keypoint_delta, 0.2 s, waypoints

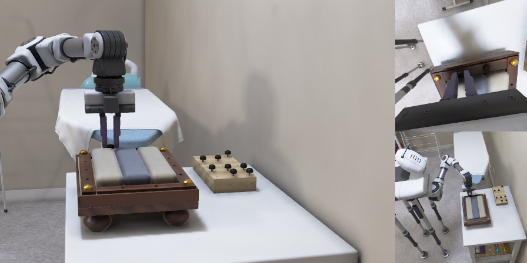R -196 275 1170, 1 100 0, 97 -1 24, 15. Base. Camera 384, 0 20 98, 100 -2 0

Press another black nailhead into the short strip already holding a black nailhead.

R500509500515500504485500496
